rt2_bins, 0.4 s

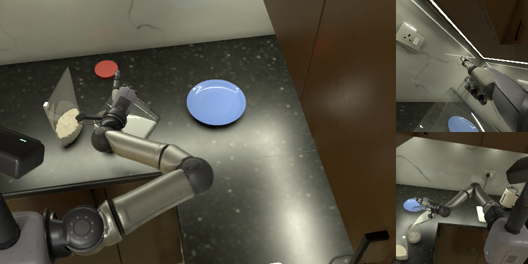R 545 -290 251, 81 -14 -57, 39 -59 71, 0, tips 55 80 66, 19 36 50, 4 37 46, -10 36 43. Camera -543 -299 1490, 59 -11 -80, -17 -99 1

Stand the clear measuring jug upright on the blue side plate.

0 122 119 123 147 115 127 255 128 128 128 128 128 128 128 128 128 128 128 128
